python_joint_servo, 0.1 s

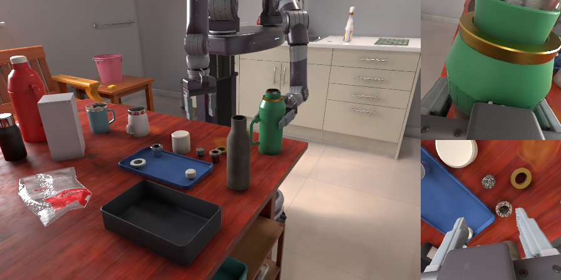R joints 63 33 38 99 3 11 136, 211 -487 909, 1 1 -100, 38 92 1, 69. L joints -43 85 25 56 -49 -68 11, 359 -298 862, 3 -98 -22, -100 -4 0, 86. Torso joints 815. Base. Camera 894 -1173 1252, -62 66 -41, 74 67 -3
right.servo_j([1.107, 0.568, 0.658, 1.721, 0.047, 0.200, 2.380])
right.gripper.move(0.069)
left.servo_j([-0.744, 1.482, 0.430, 0.985, -0.848, -1.185, 0.188])
left.gripper.move(0.086)
torso.move(0.815)
base.move(0.000, 0.000, 0.000)

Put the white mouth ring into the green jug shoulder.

right.servo_j([1.247, 0.720, 0.623, 1.568, 0.019, 0.232, 2.424])
left.servo_j([-0.744, 1.486, 0.427, 0.981, -0.850, -1.185, 0.193])
left.gripper.move(0.073)
